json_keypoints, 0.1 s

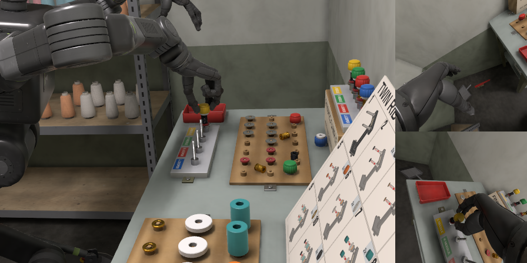R 482 -143 82, 3 2 -100, 89 45 3, 21, tips 15 30 124, 24 66 125, 6 67 126, -10 40 65, -21 39 59. L 468 252 196, 0 0 -100, -100 0 0, 96, tips 15 12 123, 21 -106 124, 4 -106 125, -13 -107 122, -28 -104 102. Base. Camera 362 -1309 508, 8 92 -39, 99 -12 -7
{"right": {"points": [479.1, -144.9, 201.8, 464.2, -152.3, 81.2, 500.8, -133.8, 82.5], "thumb": [14.7, 30.2, 124.2], "index": [24.4, 65.7, 125.5], "middle": [6.2, 66.8, 125.7], "ring": [-9.7, 40.2, 65.1], "little": [-21.4, 38.9, 58.9]}, "left": {"points": [468.2, 252.2, 316.0, 409.9, 252.0, 196.2, 525.9, 252.1, 195.9], "thumb": [15.1, 12.0, 123.1], "index": [21.1, -105.7, 124.2], "middle": [4.0, -106.2, 125.3], "ring": [-12.5, -106.9, 121.5], "little": [-28.1, -104.4, 102.2]}, "base": [0.0, 0.0, 0.000]}

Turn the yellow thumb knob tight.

{"right": {"points": [479.2, -141.8, 201.7, 470.5, -141.9, 81.4, 495.5, -141.3, 82.2], "thumb": [16.4, 46.5, 118.7], "index": [22.3, 54.1, 122.5], "middle": [6.2, 54.8, 121.7], "ring": [-9.7, 40.2, 62.1], "little": [-20.4, 39.9, 55.9]}, "left": {"points": [468.4, 252.6, 315.8, 410.0, 252.4, 196.0, 526.0, 252.5, 195.7]}, "base": [-0.1, -0.1, 0.000]}
